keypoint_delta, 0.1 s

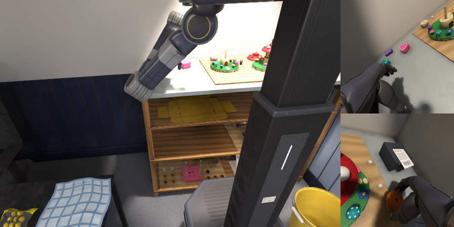R 704 387 1045, -7 100 -4, 81 8 58, 51, tips 15 13 124, 24 79 125, 6 79 125, -10 41 59, -21 40 54. L 26 328 948, 0 100 0, 11 0 -99, 96, tips 15 12 123, 21 -106 124, 4 -106 125, -13 -107 122, -28 -104 102. Base. Camera 1303, -2 55 83, 100 3 0

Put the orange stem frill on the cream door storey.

R474461495515502505488499492t500510499i499496499m500495499r500501498l500500499 L500500500499499500499499500
